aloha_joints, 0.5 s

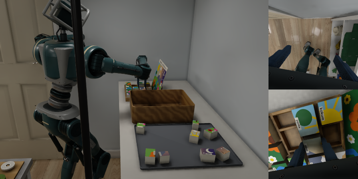R joints 70 29 -71 71 -109 93 -1, 562 -193 50, 0 0 -100, 63 -77 0, 41. L joints 101 65 -91 121 -81 95 -99, 379 263 191, 0 0 -100, 42 -91 0, 110. Torso joints 403. Base. Camera -786 -1079 630, 76 54 -35, 58 -81 1
[1.768, 1.130, -1.588, 2.105, -1.410, 1.665, -1.724, 1.00, 1.228, 0.513, -1.240, 1.242, -1.906, 1.618, -0.015, 0.37, 0.403, 0.000, 0.000, 0.000]

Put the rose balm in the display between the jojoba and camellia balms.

[1.768, 1.129, -1.588, 2.105, -1.410, 1.665, -1.724, 1.00, 1.228, 0.513, -1.240, 1.242, -1.906, 1.618, -0.015, 0.51, 0.403, 0.000, 0.000, 0.000]
